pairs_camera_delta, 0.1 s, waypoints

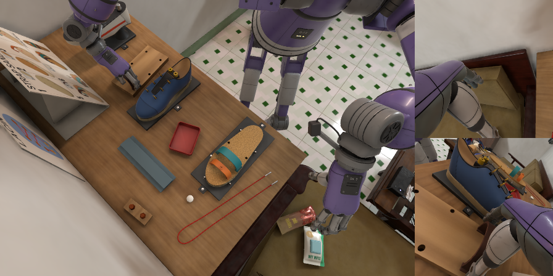R -304 -221 907, -5 37 93, 84 52 -17, 96, tips 15 -9 124, 23 103 125, 7 102 125, -10 40 66. L 245 143 554, -5 38 92, 8 -92 39, 96, tips 15 12 123, 21 -106 124, 4 -106 125, -13 -107 122. Base. Camera 814, 5 -38 -92

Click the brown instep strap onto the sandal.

R: position x=+0 y=+2 z=+5 rotation rx=-0.6 ry=-0.1 rz=+0.1 thumb thumb_x=-1 thumb_y=+0 thumb_z=+0 index index_x=+0 index_y=+0 index_z=+0 middle middle_x=+0 middle_y=+0 middle_z=+0 ring ring_x=+0 ring_y=+0 ring_z=+0 | L: position x=+0 y=+0 z=+0 | base forward=+0 left=+0 turn_left=+0.0
